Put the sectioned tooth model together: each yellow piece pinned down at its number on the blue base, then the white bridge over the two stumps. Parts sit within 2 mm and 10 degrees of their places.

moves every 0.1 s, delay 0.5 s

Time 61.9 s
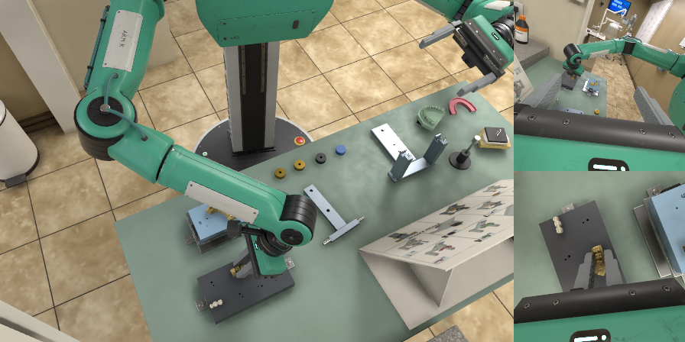C558 R491717324451586488474499597015e434644364 L587642397413508452451480585110e646686502

R498483502500497500500
R498485503500493500500
R496484504500488500500
R493484506500484500500
R491485509500481500500
R490486511500481500500
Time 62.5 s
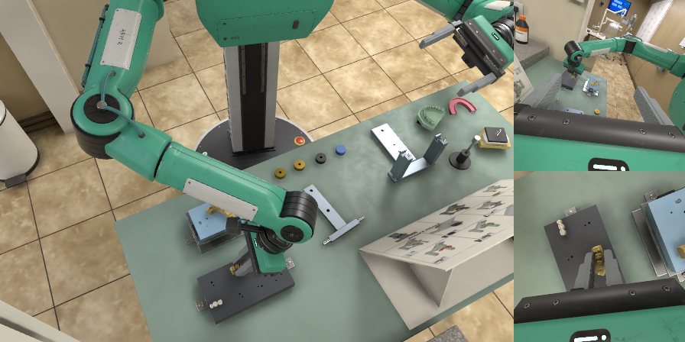C558 R491713324451586488474499597015e433642364 L587642397413508452451480585110e646686502

R489488513500481500500
R489491513500482500500
R489493514500482500500
R489494515500481500500
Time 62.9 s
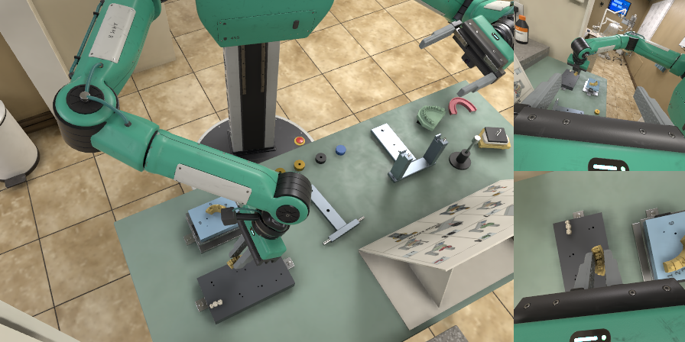C558 R489707326454586478455499589015e428637364 L587642397413508452451480585110e646686502

R488495515500481500500
R488496515500481500500e475491509
R488497515500481500500
R489498516500482500500
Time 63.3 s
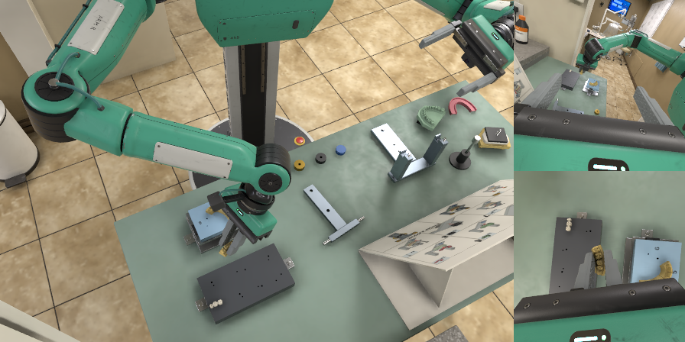C558 R485702331463586466432499573015e417632366 L587642397413508452451480585110e646686502

R489500516500482499500
R488501515500481499500
R488504515500481500500
R490506515500481500500
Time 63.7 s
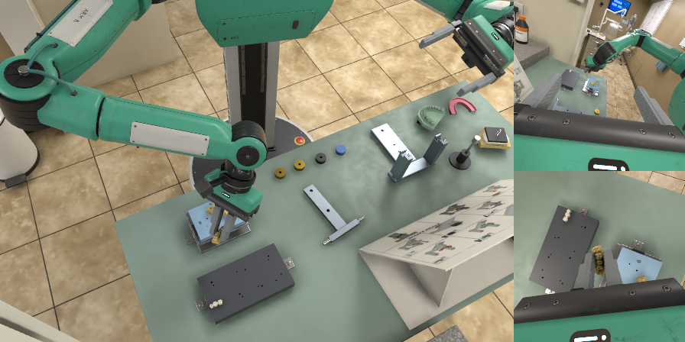C558 R480700337474586456414500550015e406629369 L587642397413508452451480585110e646686502

R493508513501482500500e478500513
R494508509501482500500
R497508505500484500500
R499507504500488500500
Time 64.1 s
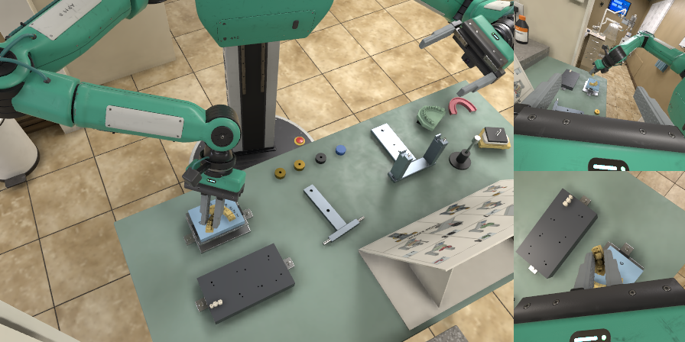C558 R475701344488586451403500524015e394628375 L587642397413508452451480585110e646686502

R499503502500494500500
R500500501500498499500
hold
hold
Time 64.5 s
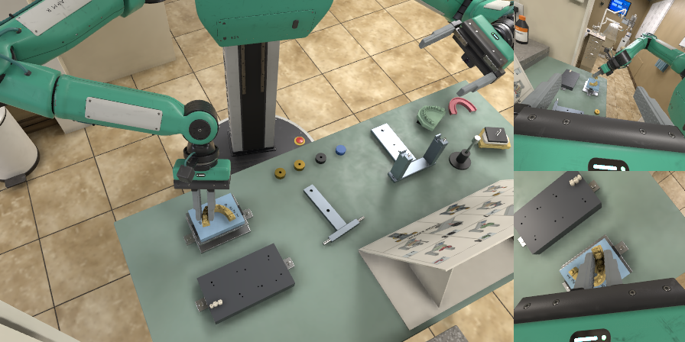C558 R472704348502587450400500497015e384628381 L587642397413508452451480585110e646686502

R499502500
R499506500
R499507501
R499506502
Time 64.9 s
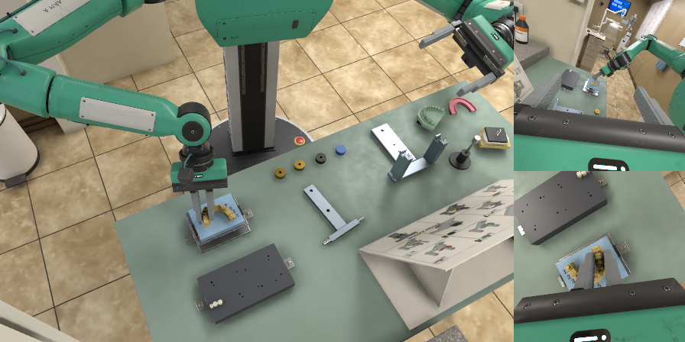C558 R473706349506587450401501488015e381629383 L587642397413508452451480585110e646686502

R500505502
R500504501
hold
R499500501
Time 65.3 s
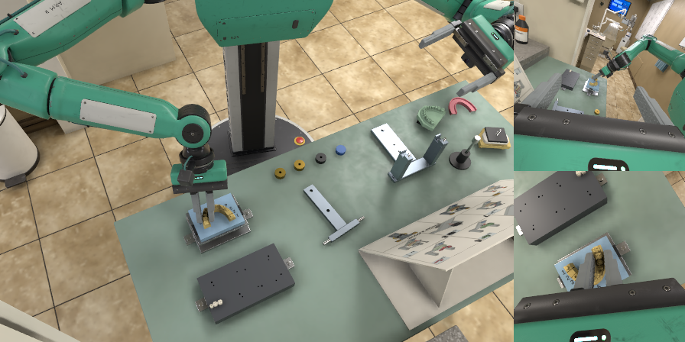C558 R472708349506587450401501489015e381630383 L587642397413508452451480585110e646686502

hold
hold
R499501501
R499504501
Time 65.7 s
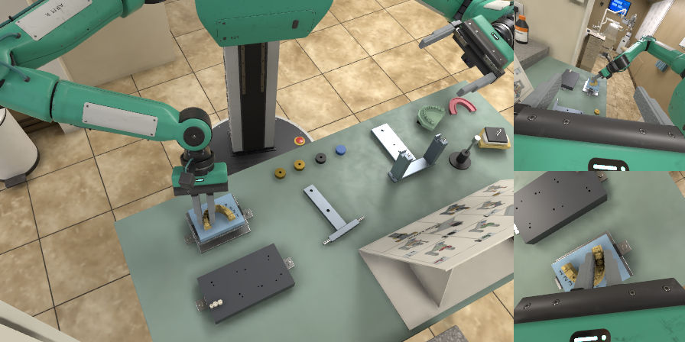C558 R473710349506587450401501489015e381632382 L587642397413508452451480585110e646686502

R500504501
R500503501e505497497
Re503496498
R499501501500500500510
R499501501500500500508
hold
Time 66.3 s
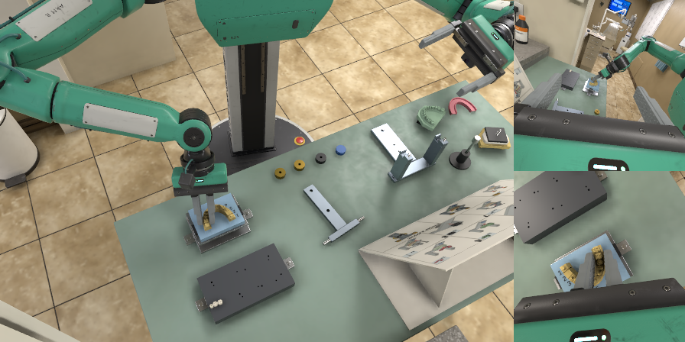C558 R472711349506587450401501489015e381632382 L587642397413508452451480585110e646686502

hold
hold
hold
R499491501
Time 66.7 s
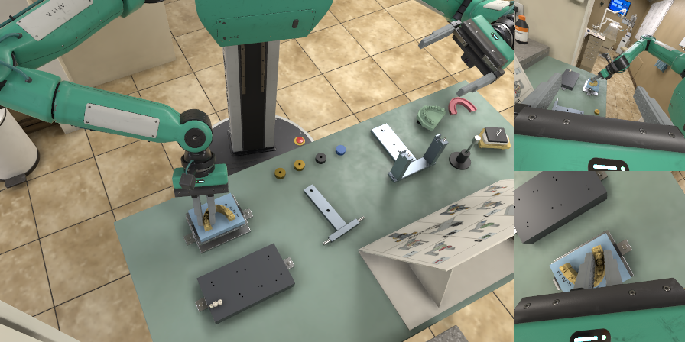C558 R473712349506586450401500489019e382631382 L587642397413508452451480585110e646686502

R499483501500499500500
R500482499500496500500
R501487497500492500500
R502488492499487500500
R503489488499483500500
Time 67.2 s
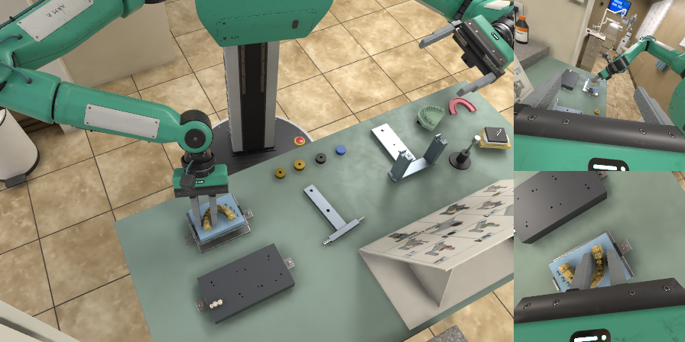C558 R473712349506586450401500489023e382632382 L587642397413508452451480585110e646686502

R504491484499481500500
R503493483500481500500e493491506
R503495483500481500500e496490504
R504495483499482499500
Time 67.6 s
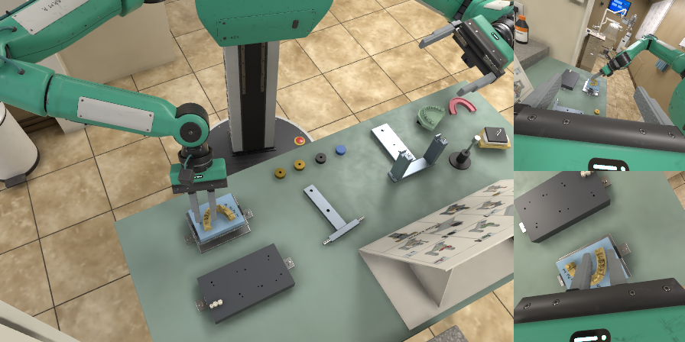C558 R473706348509586451402500482023e380628384 L587642397413508452451480585110e646686502

R504496483499482499500
R503497483499481500500
R503499483499481500500
R504500483500482500500
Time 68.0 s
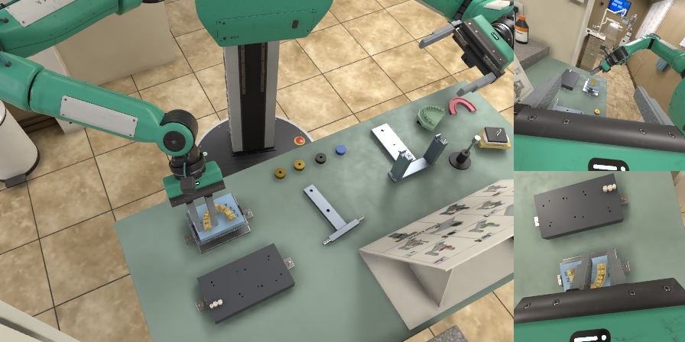C558 R475702342522586454410500457023e376625387 L587642397413508452451480585110e646686502

R504500483500481499500
R503500484499481499500
R502501484499481500500
R502501484500481500500
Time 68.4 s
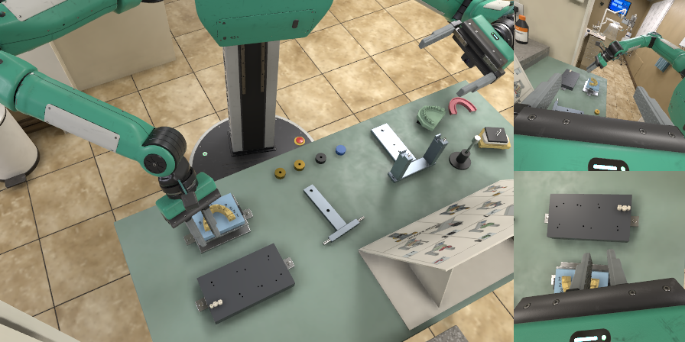C558 R477701334534586462425500434023e376623387 L587642397413508452451480585110e646686502

R503502484500481500500
R503503485499481499500
R503503485499482499500
R502504485500481500500
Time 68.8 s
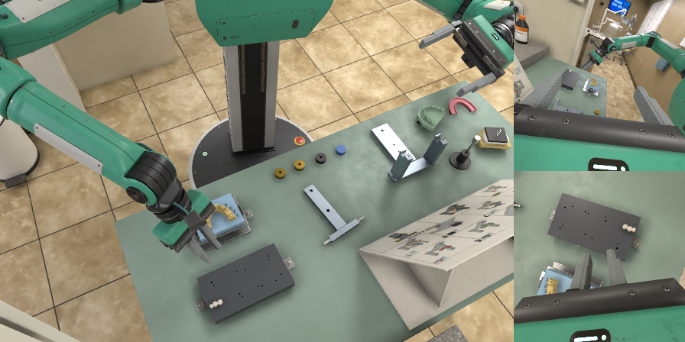C558 R478701326545585473446501416023e378624386 L587642397413508452451480585110e646686502

R502505485500481500500
R502507486499481500500
R501508487499482500500
R501509488500481499500
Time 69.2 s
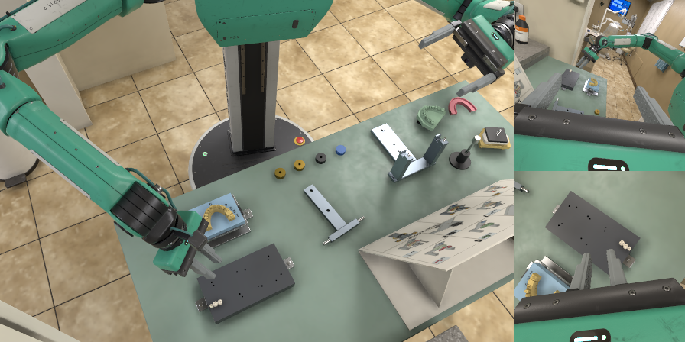C558 R480703319551585486472501404023e381629382 L587642397413508452451480585110e646686502

R501509491500481499500
R500510494500482500500
R499508498500485500500
R499506501500488500500
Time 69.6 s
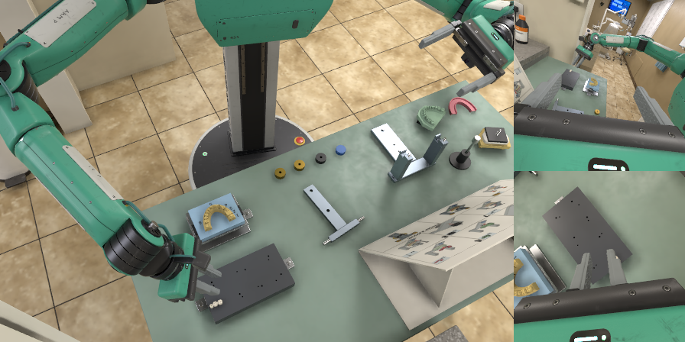C558 R481705312553585501500501400023e389636377 L587642397413508452451480585110e646686502

R499503501499494500500
hold
R499499501500500500500
hold
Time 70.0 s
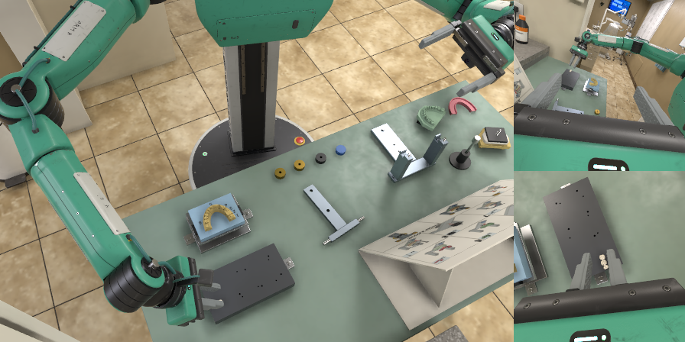C558 R482709307552584516527501404023e399642372 L587642397413508452451480585110e646686502

hold
R500506501
R500513501500500501500
R500513501e506503499
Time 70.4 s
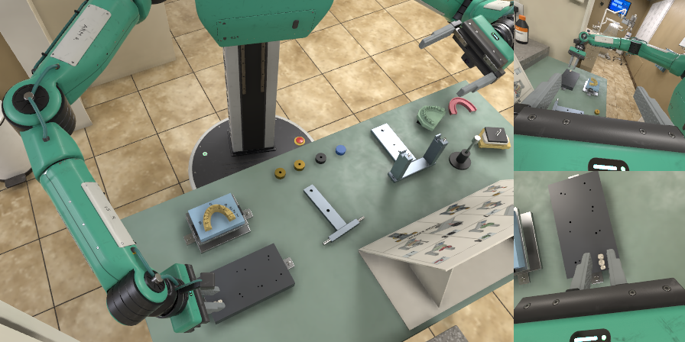C558 R482711307550584521538501407023e403644371 L587642397413508452451480585110e646686502

R500509501
R499504501
R499502501
hold
R499499501499500500477
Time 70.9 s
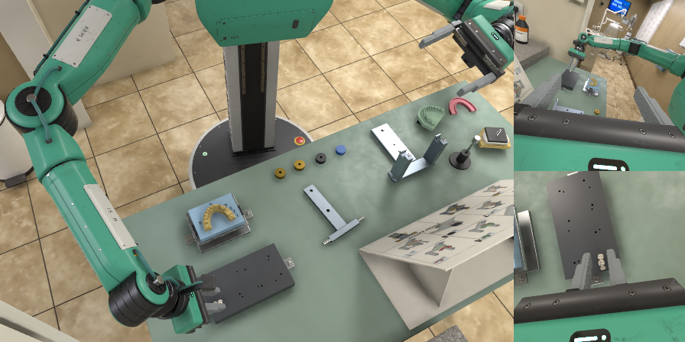C558 R482714307550584522538502407023e404645371 L587642397413508452451480585110e646686502

R499499501
hold
hold
hold
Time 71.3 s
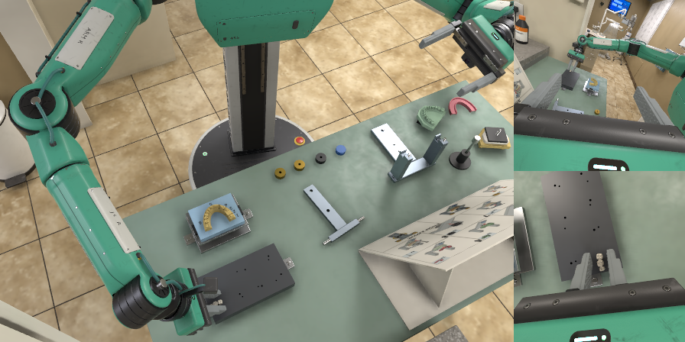C558 R482717307549584522538502407023e405646371 L587642397413508452451480585110e646686502

hold
R499491501
R499483502500501500500
R500480504500503500500
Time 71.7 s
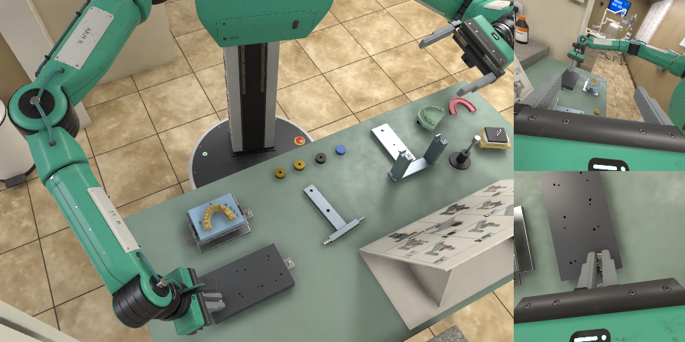C558 R482717307549584521538501407009e404646371 L587642397413508452451480585110e646686502

R501482507500507500500
R501482512500512500500
R502482519500516499500
R502483524500519499500
